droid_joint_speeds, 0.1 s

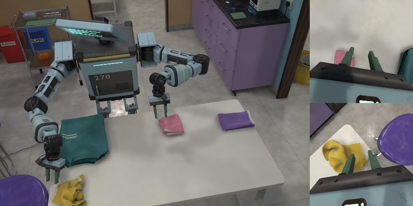R joints 84 35 -65 69 45 -77 58, 673 -345 909, 40 -22 -89, -45 -89 2, 39. L joints 102 61 -79 130 72 -88 67, 435 256 1027, 34 0 -94, -2 -100 -1, 44. Torso joints 468. Base. Camera 1646 94 2172, -75 8 -65, 15 99 -5

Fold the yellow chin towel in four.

[0.02, -0.30, 0.00, -0.59, -0.06, 0.22, -0.07, 0.64, 0.00, 0.00, 0.00, 0.01, 0.00, 0.00, 0.01, 0.60, 0.000, 0.000, 0.000, 0.00]
